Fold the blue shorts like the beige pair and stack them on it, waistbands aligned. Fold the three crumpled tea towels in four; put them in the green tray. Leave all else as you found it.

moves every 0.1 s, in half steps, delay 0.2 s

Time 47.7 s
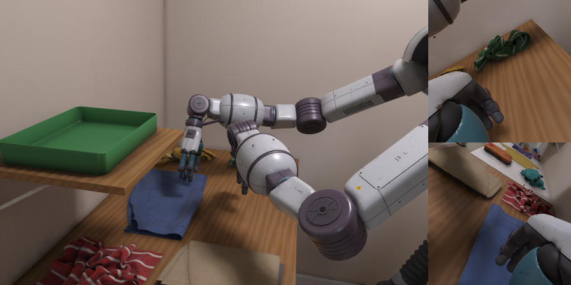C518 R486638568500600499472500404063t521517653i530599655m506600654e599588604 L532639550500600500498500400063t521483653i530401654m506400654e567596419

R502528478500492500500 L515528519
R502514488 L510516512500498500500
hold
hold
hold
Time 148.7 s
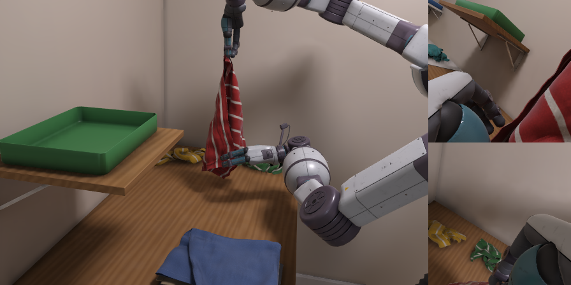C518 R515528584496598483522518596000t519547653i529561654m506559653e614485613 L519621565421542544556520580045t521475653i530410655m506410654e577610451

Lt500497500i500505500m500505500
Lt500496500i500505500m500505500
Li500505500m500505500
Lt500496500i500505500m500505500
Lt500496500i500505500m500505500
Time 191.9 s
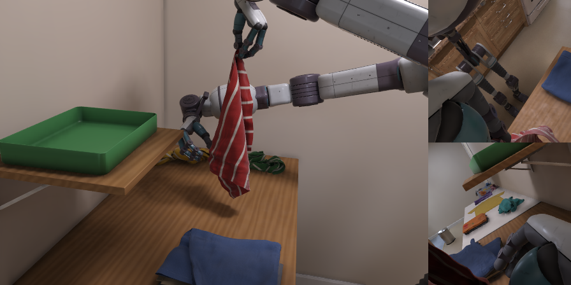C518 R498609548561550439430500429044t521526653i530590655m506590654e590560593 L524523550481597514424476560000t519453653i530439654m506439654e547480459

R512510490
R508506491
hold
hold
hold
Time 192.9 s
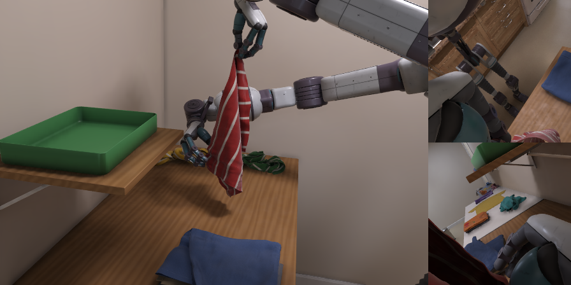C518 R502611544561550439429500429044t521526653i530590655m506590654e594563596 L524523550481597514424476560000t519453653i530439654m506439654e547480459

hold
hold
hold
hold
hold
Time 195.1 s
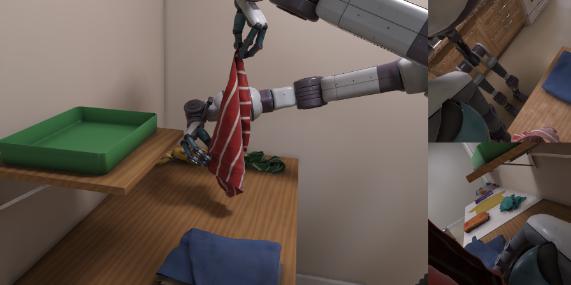C518 R502612544561550439429500429018t522537653i529575655m506577655e594563596 L524523550481597514424476560000t519453653i530439654m506439654e547480459

Rt500505500i500494500m500495500
Rt500505500i500494500m500495500
Rt500505500i500493499m500495500
Rt499505500i500494499m500495500
Rt499505500m500495500
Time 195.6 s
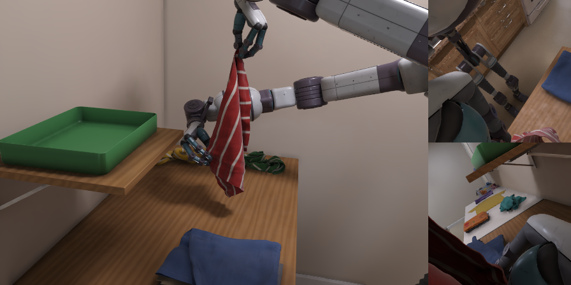C518 R502612544561550439429500429004t522544653i529567655m506570655e594563596 L524523550481597514424476560000t519453653i530439654m506439654e547480459

Rt500507500m500494500
Rt500508499
Rt501508498i500493498m500498499
Rt501514495i500490496m500496497
Rt502519493i499486495m501495497
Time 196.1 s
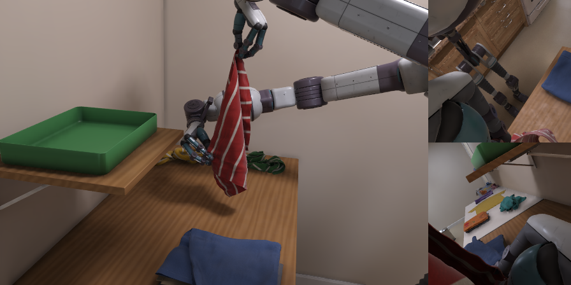C518 R502612544561550439429500429000t521547655i530565656m506562655e594563596 L524523550481597514424476560000t519453653i530439654m506439654e547480459

hold
hold
Rm500495498
R502500498
hold
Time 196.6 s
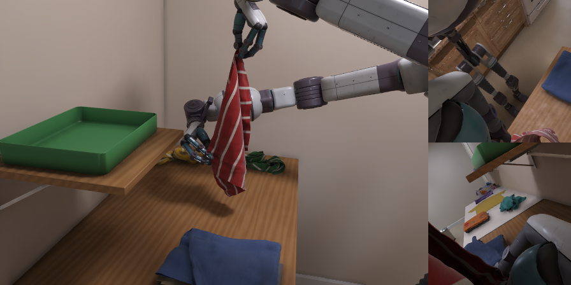C518 R502612544561550439429500429000t520547654i530563655m506562654e594563596 L524523550481597514424476560000t519453653i530439654m506439654e547480459

hold
hold
hold
hold
hold
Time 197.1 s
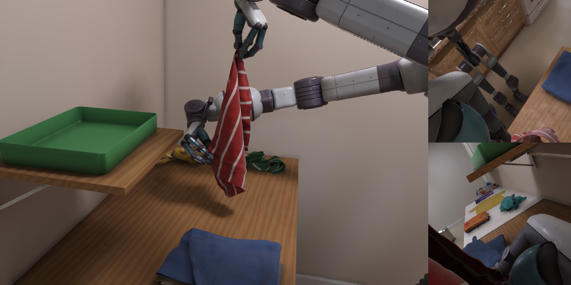C518 R502612544561550439429500429000t520547654i530563655m506561654e594563596 L524523550481597514424476560000t519453653i530439654m506439654e547480459

hold
hold
R500502498
hold
hold
R502500500
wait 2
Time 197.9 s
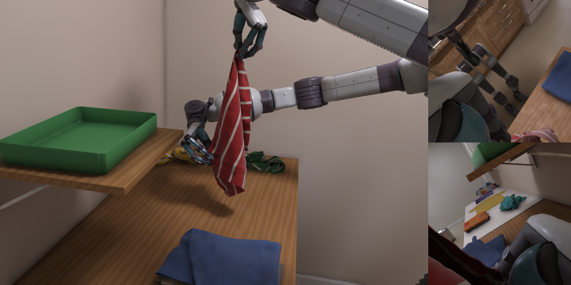C518 R502612543561550439429500429000t520547654i530563655m506561654e594563596 L524523550481597514424476560000t519453653i530439654m506439654e547480459

hold
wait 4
R495494505502502500500 L505504497
R490488511504504503500 L509506493502500502500
R487482518506506503500 L512510488
R484478522506506503500 L515512484502502502500
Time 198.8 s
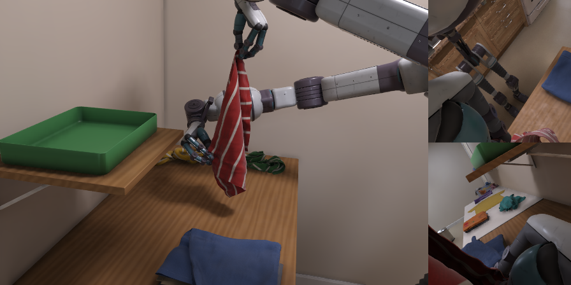C518 R502611544560551439429500430000t520547654i530563655m506561654e595563596 L524524549481597515424476560000t519453653i530439654m506439654e547480458

R479472527507508505500e500472514 L517516483
R477468531509510508500 L519518481502502500500e490496466
R476462536511512508500 L524522478504502503500e493482460
R473458540511512508500 L527524474504502503500e497472459
R472452544513514508500 L529528470504504503500e495478457
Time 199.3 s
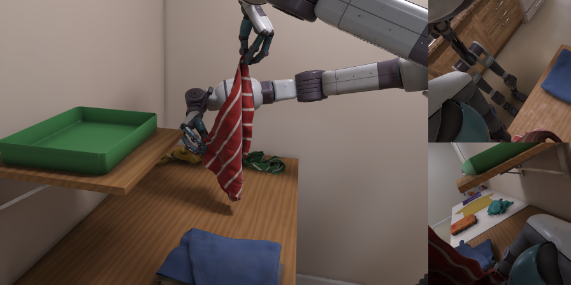C518 R496605551554558438424501435000t520547654i530563655m506561654e595557600 L529528545479596517425473561000t519453653i530439654m506439654e544480451

R472448544515516509500 L529532470504504503500
R476448545514516511500 L529538472504504503500
R478446545514516511500 L525536474504504503500
R483446542516518511500 L520538475504504503500
R489444539516518511500e534456536 L518538479504504503500e491508470
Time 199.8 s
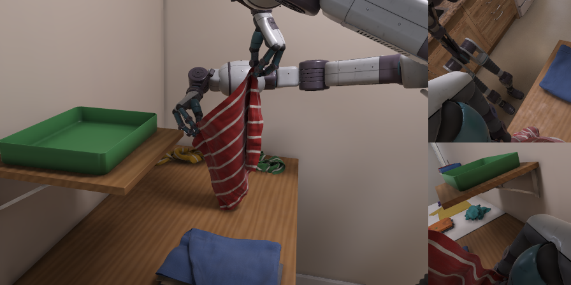C518 R489592563540569440416502446000t520547654i530563655m506561654e598548605 L536536538475595521429468562000t519453653i530439654m506439654e542477440

R496442534514516511500e538456537 L514540480504502503500e492508474
R503442531514516511500 L511538484504502503500e492510476
R510448526517518509500 L504544487504504503500e489520482
R514444525517522507500 L497542491503504505500
R518442523517524505500 L495546491504504503500e486534486
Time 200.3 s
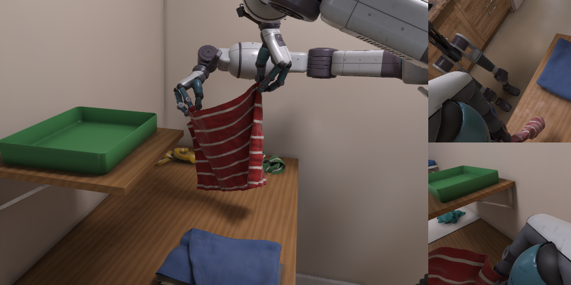C518 R486578572525580446408501460000t520547654i530563655m506561654e607537614 L540547533473593525431463563000t519453653i530439654m506439654e539480432

R522440524518524503500 L495548491504504503500e484540485
R525438522518524501500 L496550489504502503500e488532488
R527438521518524501500 L496552489504502503500
R527436523518526501500 L493552491504502503500
R529438521518526501500 L495554491504504503500
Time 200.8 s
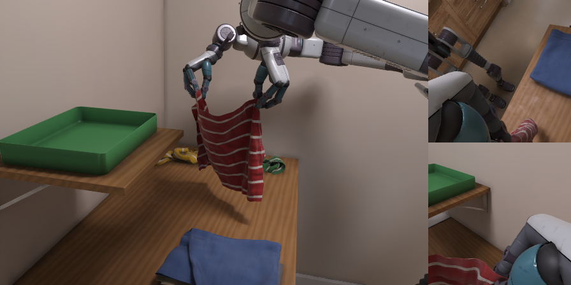C518 R491563579511589456402503481000t520547654i530563655m506561654e621526624 L538560531471591529434459564000t519453653i530439654m506439654e536488428

R529440519518524501500 L495554491501504504500e493522491
R528440517520524501500 L493554491503502505500e495518491
R528444515520526501500 L495554493504502503500e493522491
R527448511518526501500 L497552493504504503500e493526493
R523452506518524501500 L497550495e494524497
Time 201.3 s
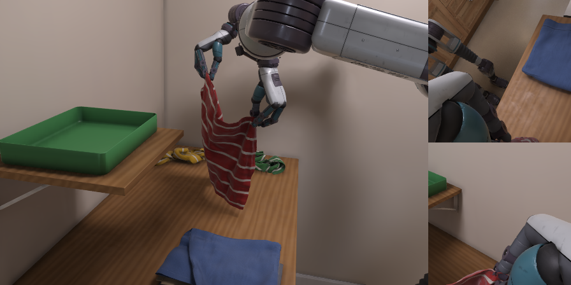C518 R498547585501595470400502505000t520547654i530563655m506561654e633515628 L537574529469589532437455564000t519453653i530439654m506439655e534494425

R520452503518524499500 L496544499504502503500
R518462499515528494500 L496544501504502503500
R519466497510530491500 L493542505504502503500
R519464495506532491500e489468492 L488540510504502503500
R519466495506532491500e486464489 L483540515504502503500e498520514
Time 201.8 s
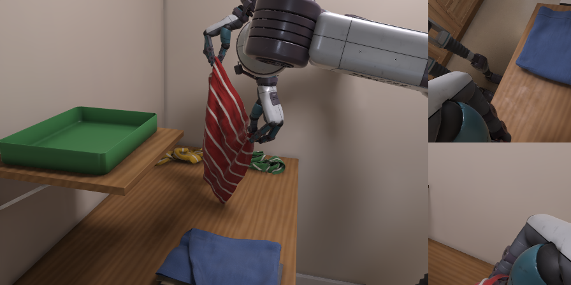C518 R504536586496599484404501529000t521547654i530563655m506561654e636507629 L535586529468588535440452564000t519453653i530439654m506439655e532501424

R519470495506532489500 L482538521502502502500
R522470491506530489500 L480534525503502505500
R520478491506528491500 L480536525
R518480491506526491500 L478528523502502502500
R516482490506522491500 L480522523502502502500
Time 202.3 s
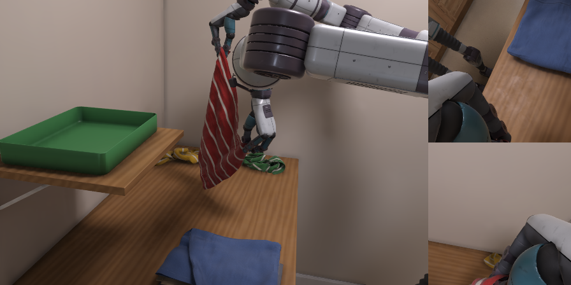C518 R510528585500599489417506556000t521547654i530563655m506561654e633500627 L531597534466586538442449564000t519453653i530439654m506439655e531507427

R514486490505520493500 L482522521504502503500
R513490492503516494500 L485518518
R512492492503514494500 L487514514e502504512
R509492493503512496500 L492510513
R505494495503508496500 L494508509502502502500
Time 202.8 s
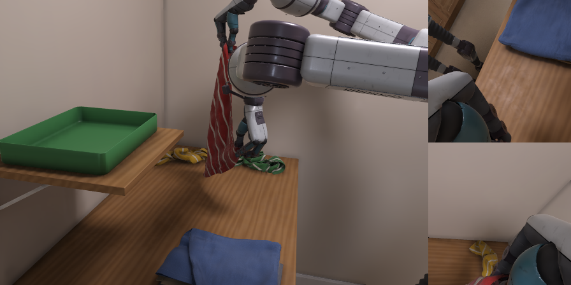C518 R514524583504600493429508570000t521548654i530563655m506561654e629495624 L526602540466585539444448564000t519453653i530439654m506439655e532513432

L497506504
hold
hold
hold
hold
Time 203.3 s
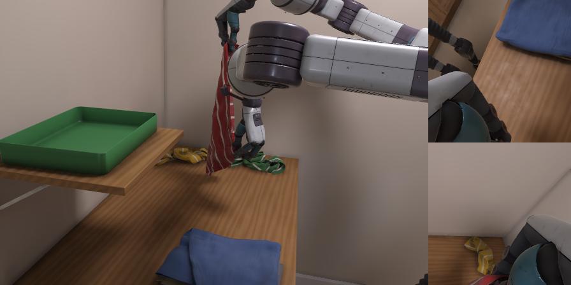C518 R515523583506600494433508574000t521548654i530563655m506561654e627493623 L525604541465585540445447564000t519453653i530439654m506439655e532513434

hold
hold
hold
hold
hold
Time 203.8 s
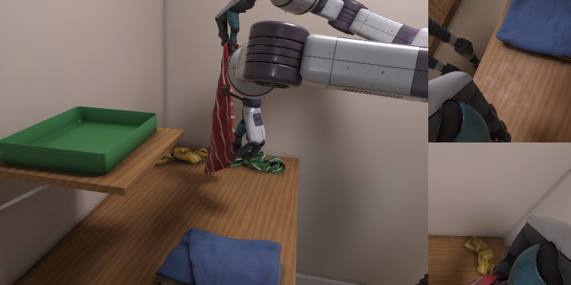C518 R515523583506600494433508574000t521548654i530563655m506561654e627493623 L525604541465585540445447564000t519453653i530439654m506439655e532513434

hold
hold
hold
hold
hold
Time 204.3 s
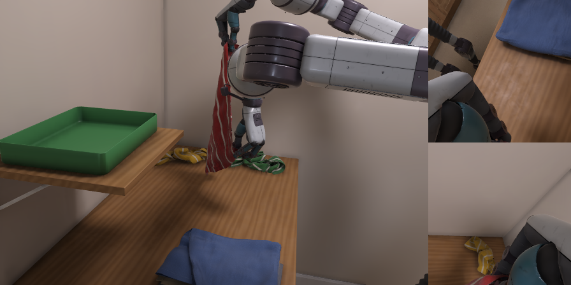C518 R515523583506600494433508574000t521548654i530563655m506561654e627493623 L525604541465585540445447564000t519453653i530439654m506439655e532513434

hold
hold
hold
hold
hold
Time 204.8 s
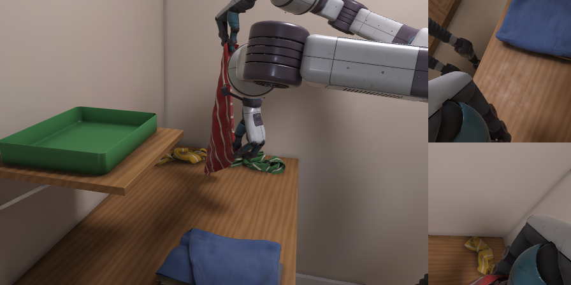C518 R515523583506600494433508574000t521548654i530563655m506561654e627493623 L525604541465585540445447564000t519453653i530439654m506439655e532513434

hold
hold
hold
hold
hold
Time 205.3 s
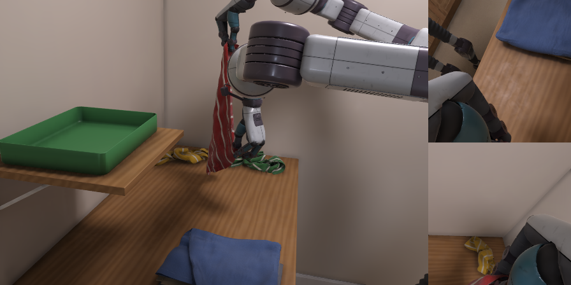C518 R515523583506600494433508574000t521548654i530563655m506561654e627493623 L525604541465585540445447564000t519453653i530439654m506439655e532513434

hold
hold
hold
hold
hold
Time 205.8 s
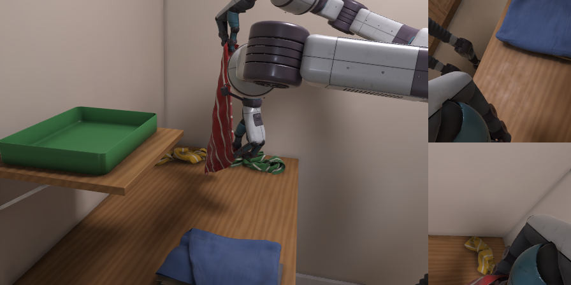C518 R515523583506600494433508574000t521548654i530563655m506561654e627493623 L525604541465585540445447564000t519453653i530439654m506439655e532513434

hold
hold
hold
hold
hold
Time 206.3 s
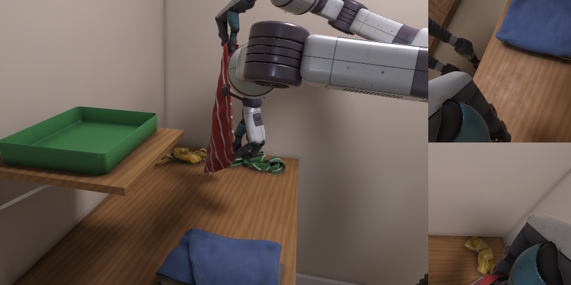C518 R515523583506600494433508574000t521548654i530563655m506561654e627493623 L525604541465585540445447564000t519453653i530439654m506439655e532513434

hold
hold
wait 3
Lt503494497i500500499m500496499
Lt502511500i500482502m500486500
Lt502523500i500470501m500473502
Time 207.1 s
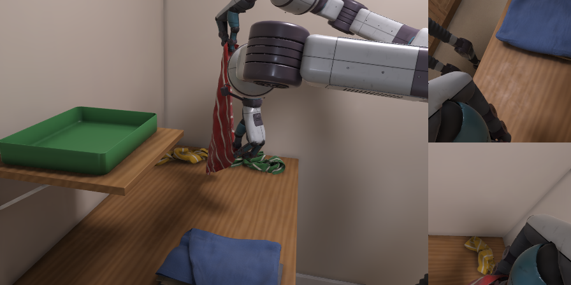C518 R515523583506600494433508574000t521548654i530563655m506561654e627493623 L525604541465585540445447564000t519453653i530439654m506439655e532513434

Lt502524500i500472500m500479500
Lt501515500i500482498m500484499
Lm500491499
Lt500501500
Li500499500
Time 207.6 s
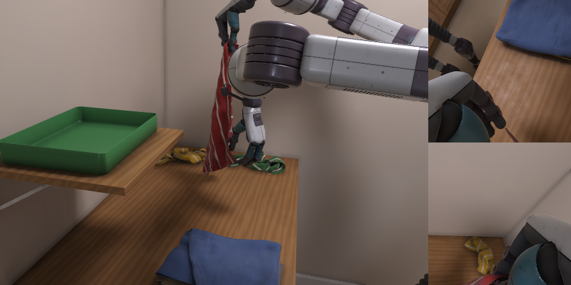C518 R515523583506600494433508574000t521548654i530563655m506561654e627493623 L525604541465585540445447564045t521476653i530410655m506413654e532513434

hold
hold
hold
hold
hold
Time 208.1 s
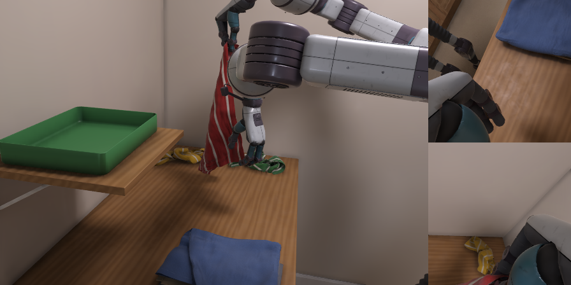C518 R515523583506600494433508574000t521548654i530563655m506561654e627493623 L525604541465585540445447564051t522477653i530407654m506407654e532513434

hold
L503492496
L507482493
L512472488
L514468486
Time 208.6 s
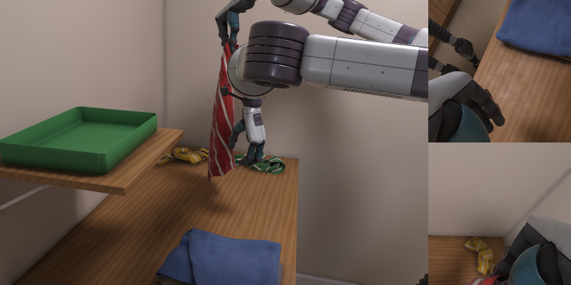C518 R515523583506600494433508574000t521548654i530563655m506561654e627493623 L525604541465585540445447564051t522477653i530407654m506407654e532513434

L517462483
L515460482500498500500e501470482
L513464482498496498500
L511470482499492496500
L509474481497484493500
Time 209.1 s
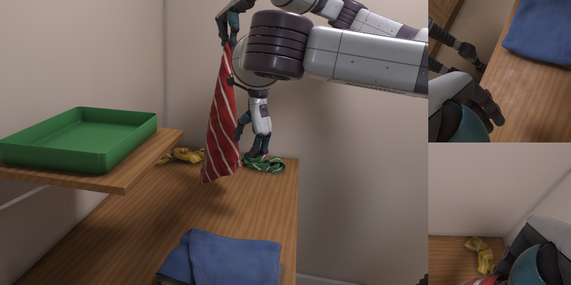C518 R515523583506600494433508574000t521548654i530563655m506561654e627493623 L529594537465584540445446564051t522477653i530407654m506407654e532507429

R500500500 L505474483495476493500
L505474483495470491500
L503476480496468489500e500488488
L502476478494466489500e500488486
L500476476494464489500e501492484
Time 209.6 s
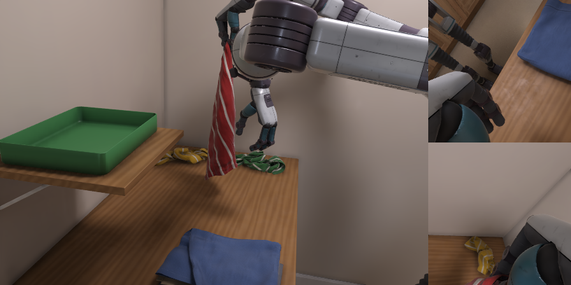C518 R515523583506600494433508574000t521548654i530563655m506561654e627493623 L531587532463587532432451554051t522477653i530407654m506407654e532504425

L500478478494464487500e501494482
L498482477496464487500e499496482
L495486479496462489500
L495488481494462489500
L494488485494464487500
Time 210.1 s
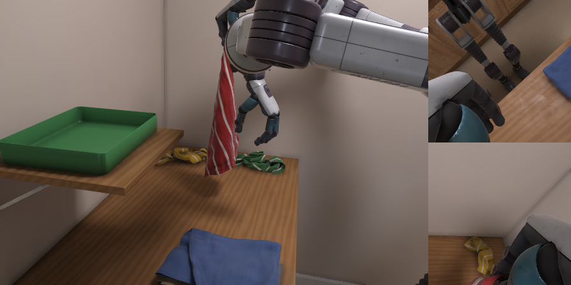C518 R515523583506600494433508574000t521548654i530563655m506561654e627493623 L531581525465592516413462531051t522477653i530407654m506407654e532501421

L494492487496464487500e499504484
L494496489498464489500e499500482
L493496491497462491500e499500480
L493498491501462492500e498506473
L493500491505462493500e498510463
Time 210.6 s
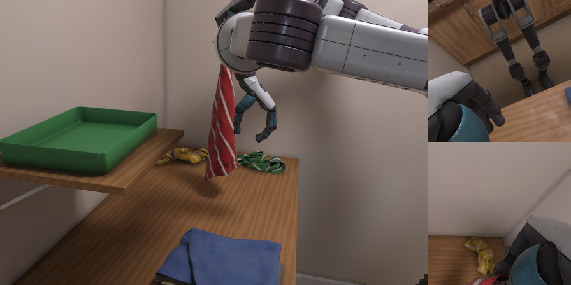C518 R515523583506600494433508574000t521548654i530563655m506561654e627493623 L530579520472596501404472500051t522477653i530407654m506407654e531502416

L495500491505462493500e501506460
L495500491505462493500e501504460
L495498491507462493500e501502460
L495502491505462493500e501506458
L495500493505462495500e503502458
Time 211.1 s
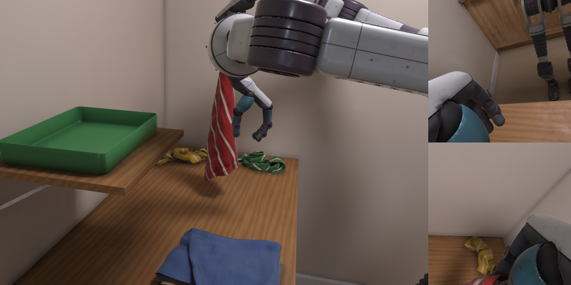C518 R515523583506600494433508574000t521548654i530563655m506561654e627493623 L529579518480598495408479466051t522477653i530407654m506407654e531503408

L495498493507462495500
L497500491507462493500
R500500500500502500500 L495500491507462493500e507496459
L495500493505462493500e508490463
L497500495505462495500
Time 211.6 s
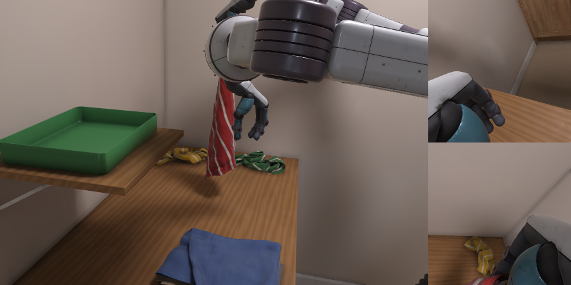C518 R515523583506600494433508574000t521548654i530563655m506561654e627494623 L528579516486599495423486438051t522477653i530407654m506407654e532504397

L497502495505462495500
L497502495507464495500
L497500495507462493500e510486465
L499500496507462493500
L498498498505462493500
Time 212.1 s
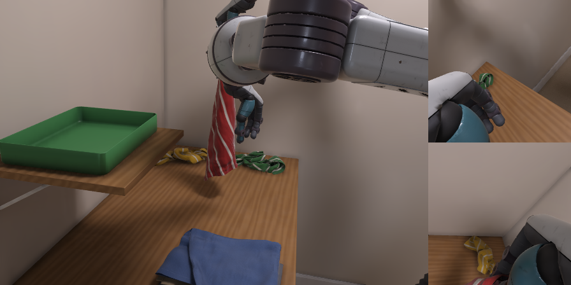C518 R515523583506600494434508574000t521548654i530563655m506561654e627493623 L527579514495600496452494413051t522477653i530407654m506407654e534502387

L498500498505462493500
L498500500505462493500e513466484
L498502498504464490500
L496502499504464490500
L498506500504462489500
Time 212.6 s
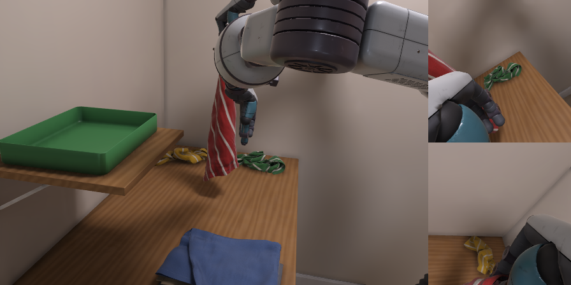C518 R515523583506600494434509574000t521548654i530563655m506561654e627493623 L527579514503600500485501401051t522477653i530407654m506407654e537496381

L496504501504462489500e511454504
L498504502504462490500
L498506502502462490500
L500504502502464490500e513452516
L500508502504466490500e507478507
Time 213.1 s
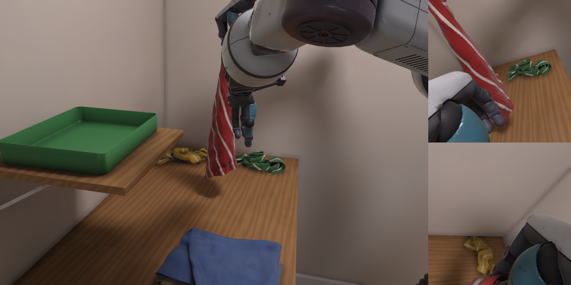C518 R515523583506600494434509574000t521548654i530563655m506561654e627494623 L527580514512599506520504402051t522477653i530407654m506407654e540485381

L498510502504466490500e502494500
L497510504504468490500e498504498
L497506506503470492500e498506500
L499504506501474492500
L499506504501476492500
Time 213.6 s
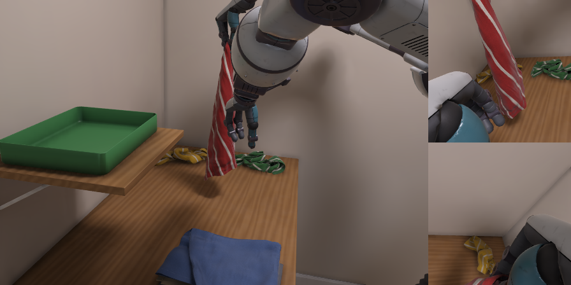C518 R515523583506600494434509574000t521548654i530563655m506561654e627493623 L527582516518597514549503413051t522477653i530407654m506407654e541479383

L502508502501478494500
L500504502501480496500
L499502504503484496500
L500504502503488496500
L500504502501490496500
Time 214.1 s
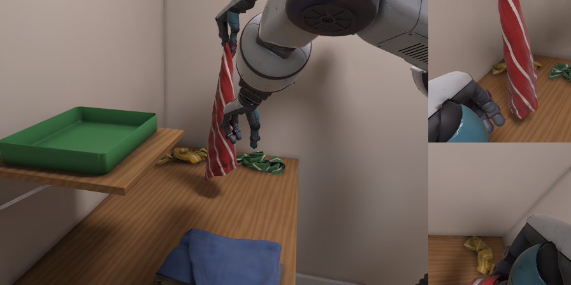C518 R515523583506600494434508574000t521548654i530563655m506561654e627493623 L526583517520596520567501426051t522477653i530407654m506407654e540483382

L500502502500492498500
hold
L502500500500498500500
hold
L500500500
